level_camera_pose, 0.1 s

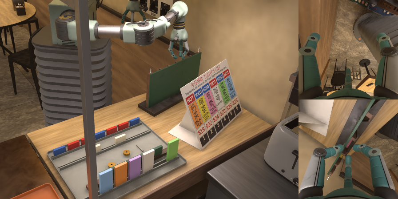R 198 726 1572, 11 99 -10, -70 15 70, 29, tips 0 -22 146, 19 11 147, -19 11 147. L -64 686 1901, 0 100 0, -9 0 -100, 142, tips 0 82 147, 71 -41 147, -71 -41 147. Base. Camera 974, 3 54 84, 100 -5 0
R550682643511599490430515570029t500500500i500500500m500500500 L484672725500600500491500400142t500500500i500500500m500500500 B500500500

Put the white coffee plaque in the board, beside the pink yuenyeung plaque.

R546677634511599490430515570030t500499500
